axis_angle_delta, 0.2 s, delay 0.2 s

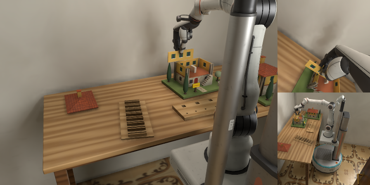R 626 -90 241, 6 -1 -100, 100 1 6, 0, tips 21 55 176, 34 76 178, 9 77 177, -14 60 79, -31 60 72. Base. Camera -460 531 621, 84 -29 -46, -34 -94 -3

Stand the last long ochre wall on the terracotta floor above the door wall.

position: -1.7 -9.3 0.6; rotation: -0.31 0.15 0.94 2.9; gripper: 0.0; thumb: 0.2 1.4 -0.4; index: -0.1 -0.7 -0.2; middle: -0.1 -0.6 -0.3; ring: 0.0 0.0 0.0; little: 0.1 -0.1 0.0
base: 0.0 0.0 0.0
